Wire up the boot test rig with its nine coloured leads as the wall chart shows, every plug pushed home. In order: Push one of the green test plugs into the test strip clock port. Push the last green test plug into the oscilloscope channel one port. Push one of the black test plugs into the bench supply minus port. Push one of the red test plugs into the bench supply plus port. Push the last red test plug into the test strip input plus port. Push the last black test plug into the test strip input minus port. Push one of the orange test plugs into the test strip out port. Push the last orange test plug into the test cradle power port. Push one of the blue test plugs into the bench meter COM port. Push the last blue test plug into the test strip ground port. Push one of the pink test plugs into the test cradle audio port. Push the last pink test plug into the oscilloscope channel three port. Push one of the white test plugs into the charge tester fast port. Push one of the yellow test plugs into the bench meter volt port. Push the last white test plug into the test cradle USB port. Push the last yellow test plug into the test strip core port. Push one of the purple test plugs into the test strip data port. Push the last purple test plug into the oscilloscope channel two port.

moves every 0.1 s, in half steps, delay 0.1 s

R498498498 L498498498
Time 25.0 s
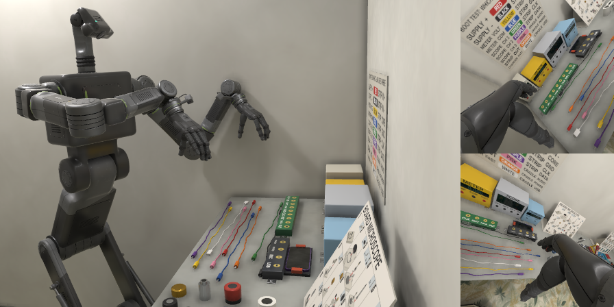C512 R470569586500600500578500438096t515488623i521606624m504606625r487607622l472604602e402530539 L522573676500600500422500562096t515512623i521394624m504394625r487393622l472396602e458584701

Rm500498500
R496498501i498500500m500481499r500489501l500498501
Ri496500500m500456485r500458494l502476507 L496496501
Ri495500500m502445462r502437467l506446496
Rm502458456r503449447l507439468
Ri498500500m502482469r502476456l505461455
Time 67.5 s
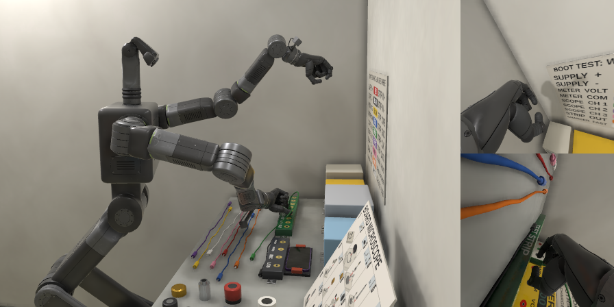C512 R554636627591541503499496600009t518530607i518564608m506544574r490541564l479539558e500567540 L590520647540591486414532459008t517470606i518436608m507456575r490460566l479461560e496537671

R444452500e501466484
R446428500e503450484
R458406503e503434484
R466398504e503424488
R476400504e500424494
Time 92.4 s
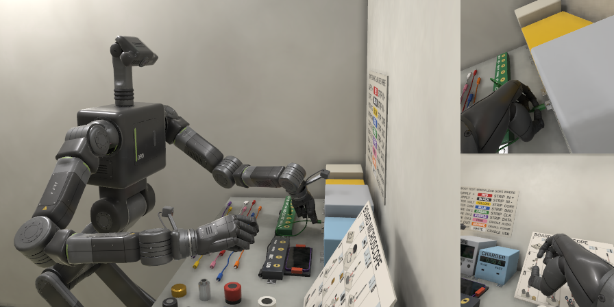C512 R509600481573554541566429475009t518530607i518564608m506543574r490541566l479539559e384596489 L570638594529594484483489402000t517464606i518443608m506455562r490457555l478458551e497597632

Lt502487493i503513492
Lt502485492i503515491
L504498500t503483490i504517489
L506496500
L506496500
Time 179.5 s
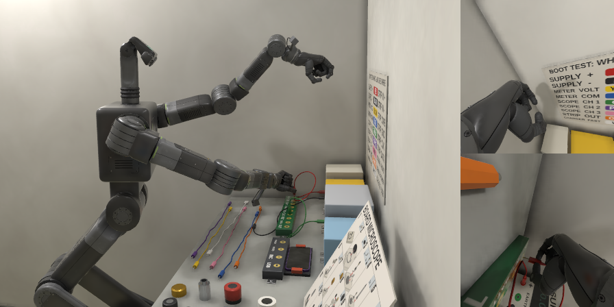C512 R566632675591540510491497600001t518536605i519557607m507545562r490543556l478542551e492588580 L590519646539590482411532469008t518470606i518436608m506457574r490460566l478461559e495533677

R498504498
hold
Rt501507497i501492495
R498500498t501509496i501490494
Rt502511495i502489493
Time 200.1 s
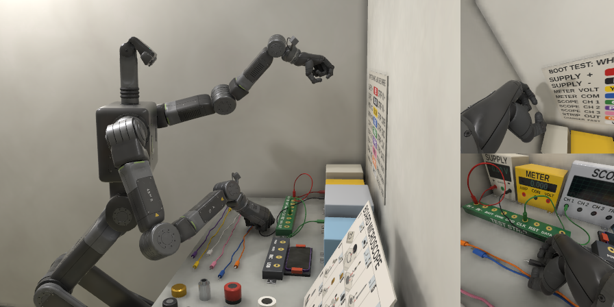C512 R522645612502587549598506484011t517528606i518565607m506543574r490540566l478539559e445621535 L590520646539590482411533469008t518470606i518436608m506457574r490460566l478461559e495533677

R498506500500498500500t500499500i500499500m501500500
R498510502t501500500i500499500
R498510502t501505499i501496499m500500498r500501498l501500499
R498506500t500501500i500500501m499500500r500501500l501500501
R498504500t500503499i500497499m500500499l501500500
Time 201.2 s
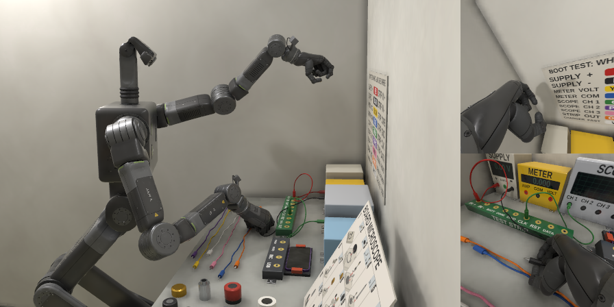C512 R522647613501587549599506486007t518531606i518562606m506543574r490540566l479539560e445620534 L590520646539590482411533469008t518470606i518436608m506457574r490460566l478461559e495533677

R500508500i499505503
R498510500
R498510500t500504500i500499502
Rt500505500i500497502
hold
Rt500503500i500497502
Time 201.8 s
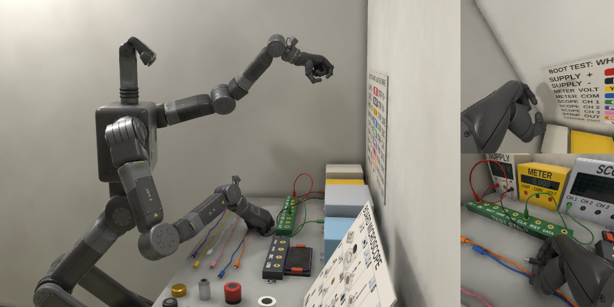C512 R522648612502587549599506486003t518533606i519560606m506543574r490540566l479539560e445621534 L590519646539590482411533469008t518470606i518436608m506457574r490460566l478461559e495533677

Rt500499499i500500501
Rt501506496i501494497m500500499r500500498l500500498
R494512502t501513493i502488494m500500497r500500497
Rt501516492i502486493l501500497
Rt501515492m500500497r500500497
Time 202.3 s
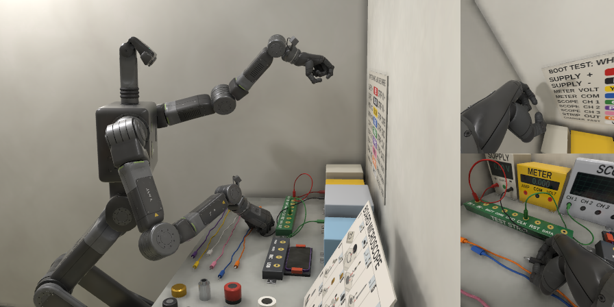C512 R523648612502587549599506486000t518535605i519558606m506543572r490541565l479539558e445621534 L590520646539590482411532469008t518470606i518436608m506457574r490460566l478461559e495533677

Ri502486493m500500497r500500497l501501498
Rt501515491m500500497l500500498
Rm500500497r500500497l500500498
hold
R498492500500500502500m500500497r500500497l500501498
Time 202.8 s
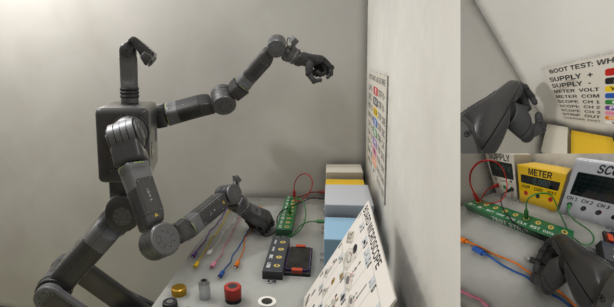C512 R523648613502587549599506486000t518536605i519558606m506543568r490540561l479540555e445621535 L590520646539590482411532469008t518470606i518436608m506457574r490460566l478461559e495533677

R496478500
R496458502500500500500t502514492m500500497r500501497l500501498
R496442506496496498500t501510495i502490495m500501498l500501498
R501432512492492494500t500506497i501494497m500501498
R509438523487486487500m500501499r499501499
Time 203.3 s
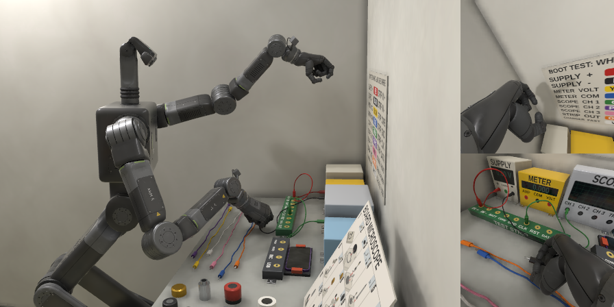C512 R522640613501588548599506487000t518536606i519557607m506543564r491541557l479541552e447620535 L590519646539590482411533469008t518470606i518436608m506457574r490460566l478461559e495533677

R512450531483480481500m500501499
R512462535481476477500r499501499
R512472533479476477500
R512480533479478477500
R512484533481478479500
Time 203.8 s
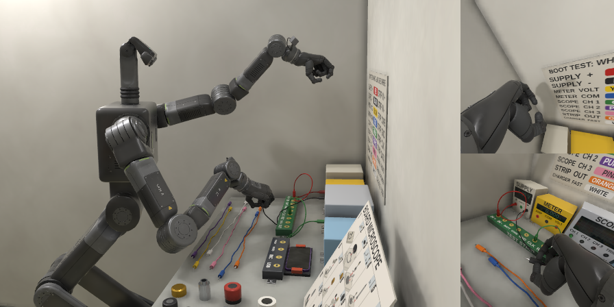C512 R526629620509593535599488506000t517536606i519557607m506545562r490542556l478542551e458616538 L590520646539590482411533469008t518470606i518436608m506457574r490460566l478461559e495533677

R510486533481476479500
R512486533481476477500e532482508
R512488533481478477500
R512488533481476477500
R512490533481476479500
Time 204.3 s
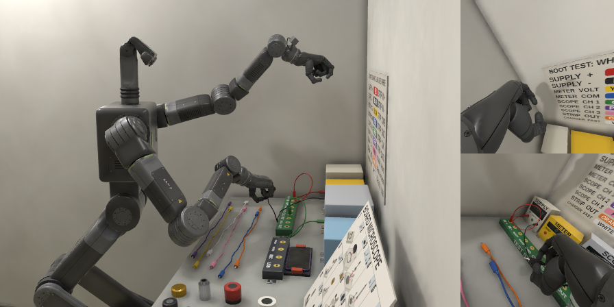C512 R530625628523595521591471530000t517536606i519557607m506545562r490542556l478542551e466612542 L590519646539590482411533469008t518470606i518436608m506457574r490460566l478461559e495533677

R514490533481476477500
R512490531481478477500
R514490531479478477500
R516492531481478479500
R516494531481476479500
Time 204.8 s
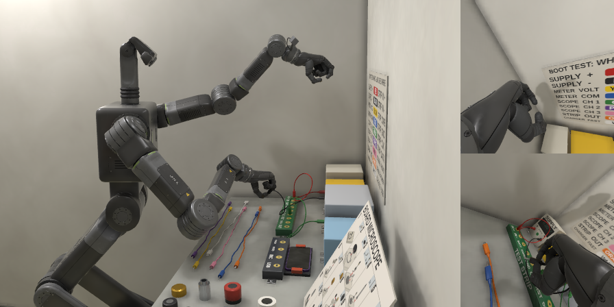C512 R535623636539591510575462554000t517536606i519557607m506545562r490542556l478542551e473608545 L590520646539590482411533469008t518470606i518436608m506457574r490460566l478461559e495533677

R516494531481476477500
R518494529481478477500
R518496529481478479500
R518498529481476479500
R520498529481476477500
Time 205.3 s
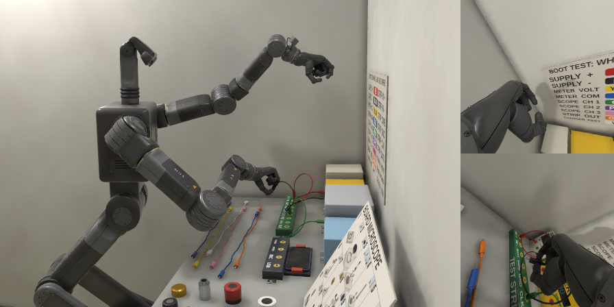C512 R541622644556583504553461575000t517536606i519557607m506545562r490542556l478542551e479603549 L590520646539590482411533469008t518470606i518436608m506457574r490460566l478461559e495533677

R520498529481478477500t501508496i501492496r500501500
R522498529481478477500t501506497i501494497e527470514
R522500527479476477500e529468514
R522500527479476479500t501507496i501493496
R522502527481476479500
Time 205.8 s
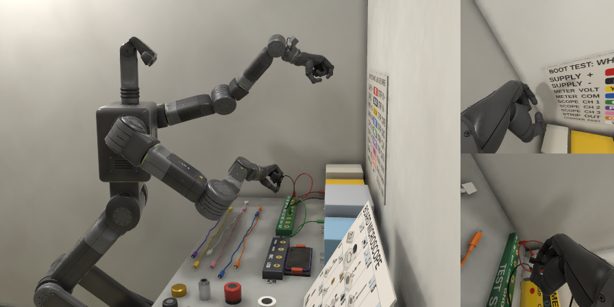C512 R548622652572570503527468591000t518536606i519557607m506545562r490543556l478542551e486596552 L590520646539590482411533469008t518470606i518436608m506457574r490460566l478461559e495533677

R524500528481476477500t501507497
R524502528481478479500t501509496i502492496
R524500528481478479500t501506497i501494497
R524502528481476479500
R525504526481476479500
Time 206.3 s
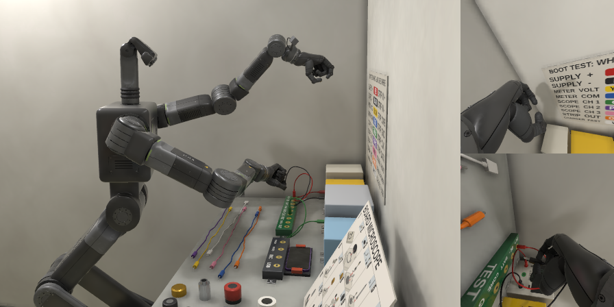C512 R555622660583555508501483599000t518536606i519557607m506545562r490543556l478542551e492589558 L590519646539590482411533469008t518470606i518436608m506457574r490460566l478461559e495533677

R525510522483480481500t501507497
R523520517487484483500i502493497
R519530513491486487500i501494497
R514534507494492494500
R508528498
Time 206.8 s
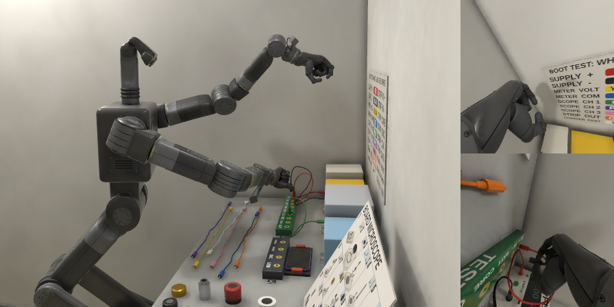C512 R562626666589543517482498598001t518536606i519557607m506545562r490543556l478542551e494585564 L590520646539590482411532469008t518470606i518436608m506457574r490460566l478461559e495533677

R500512498
R498502498
hold
hold
hold
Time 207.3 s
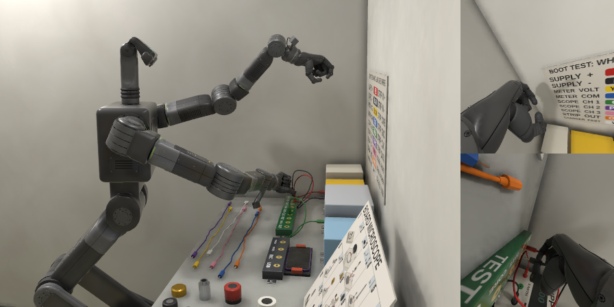C512 R563631666589542517481500598001t518536606i519557607m506545562r490543556l478542551e493587566 L590519646539590482411532469008t518470606i518436608m506457574r490460566l478461559e495533677

hold
R498496498
hold
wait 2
R502500502504500500500
R502504502508500500500
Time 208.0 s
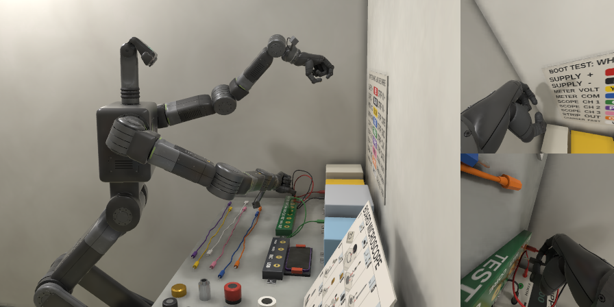C512 R563630666589542517481499598001t518536606i519557607m506545562r490543556l478542551e493587566 L590519646539590482411532469008t518470606i518436608m506457574r490460566l478461559e495533677

R500504502
hold
R498500500
R498504498
R498504500
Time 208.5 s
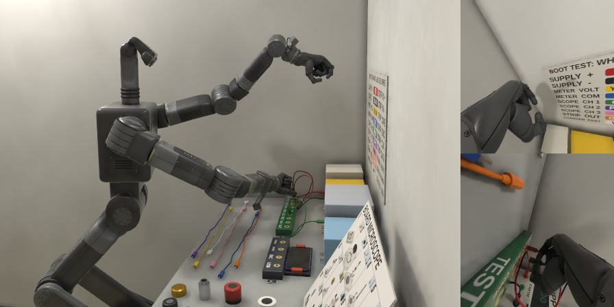C512 R564632666589542519481496598001t518536606i519557607m506545562r490543556l478542551e492590567 L590519646539590482411532469008t518470606i518436608m506457574r490460566l478461559e495533677

R498504500
R498506500
R498504498
R498502498
hold
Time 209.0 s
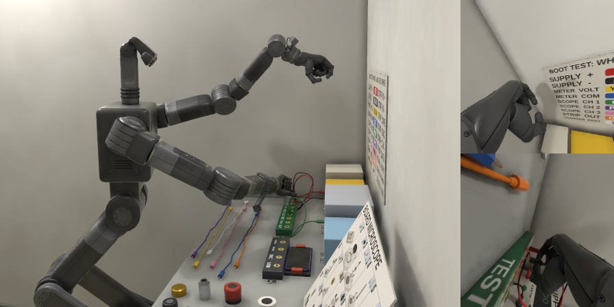C512 R564633666589542519481496598000t518536606i519557607m506545562r490543556l478542551e491591567 L590519646539590482411533469008t518470606i518436608m506457574r490460566l478461559e495533677

Rt501508496i502492495
Rt501510495i502490494
Rt501511494i502489493
Rt501513493i502488492
Rt502515492i503486491
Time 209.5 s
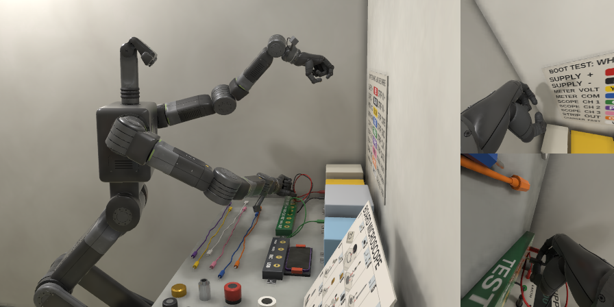C512 R564633666589542519481496598000t518536606i519557607m506545562r490543556l478542551e491591567 L590520646539590482411532469008t518470606i518436608m506457574r490460566l478461559e495533677

hold
hold
hold
hold
hold
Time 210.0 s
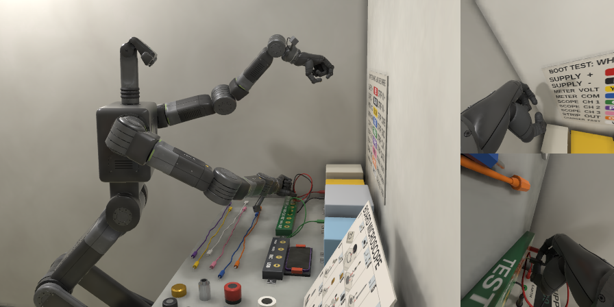C512 R564633666589542519481496598000t517536606i519557607m506545562r490543556l478542551e491591567 L590520646539590482411532469008t518470606i518436608m506457574r490460566l478461559e495533677

hold
R498502500
R498506498
R498510498
R500514498
R500514498
R498516496
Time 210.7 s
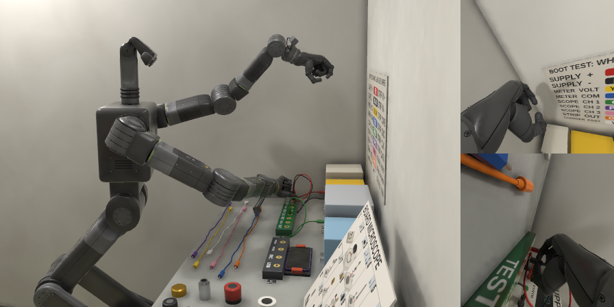C512 R564635666589541519481496598000t517536606i519557607m506545562r490543556l478542551e490592567 L590519646539590482411533469008t518470606i518436608m506457574r490460566l478461559e495533677

R496518496
R498518496
R498518494
R498518494
R498518494
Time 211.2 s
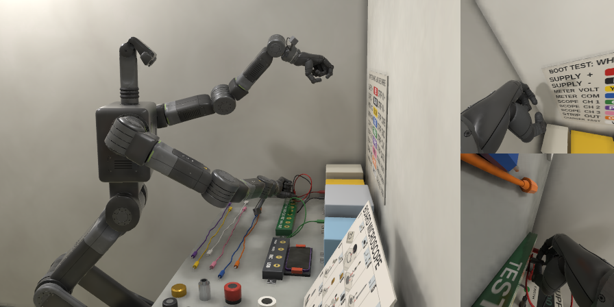C512 R564636666589541519481496598000t515537605i519557607m506545562r490543556l478542551e490594568 L590519646539590482411533469008t518470606i518436608m506457574r490460566l478461559e495533677

hold
Rt506514493
hold
hold
R500514496
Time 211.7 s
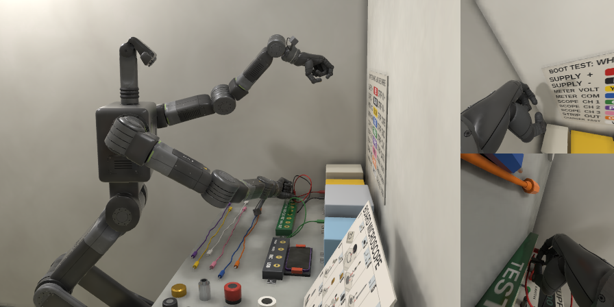C512 R564636666589541519481496598000t515537605i519557607m506545562r490543556l478542551e489594568 L590520646539590482411533469008t518470606i518436608m506457574r490460566l478461559e495533677

hold
R502514496
hold
R502514496
hold
hold
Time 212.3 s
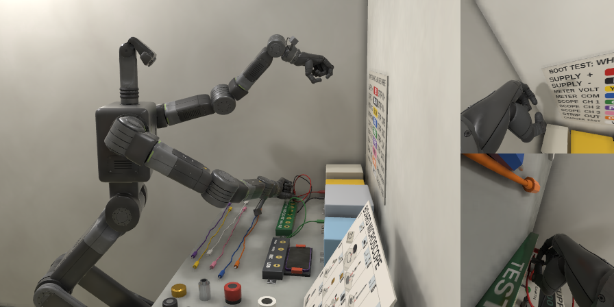C512 R564636666589541519481496598000t515537604i519557606m506545562r490543556l478542551e489594569 L590519646539590482411533469008t518470606i518436608m506457574r490460566l478461559e495533677

R504514496t507514494
R506516498
R506516496
R504516492t504514493i503487493
R503516490
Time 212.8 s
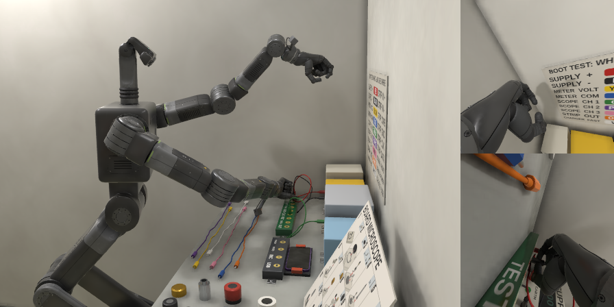C512 R564637666589541519481496598000t516537604i519557606m506545562r490543556l478542551e489594569 L590519646539590482411533469008t518470606i518436608m506457574r490460566l478461559e495533677

R499516490
R496514492
R496514494
R496514498
R496514500
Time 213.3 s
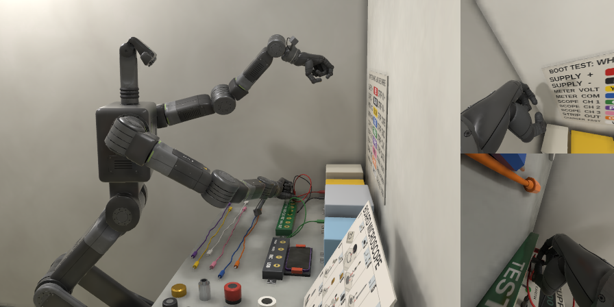C512 R564637666589541519481496598000t515537604i519557606m506545562r490543556l478542551e489594568 L590520646539590482411532469008t518470606i518436608m506457574r490460566l478461559e495533677

R500514500
R502514502
R502514498
R500514494
hold
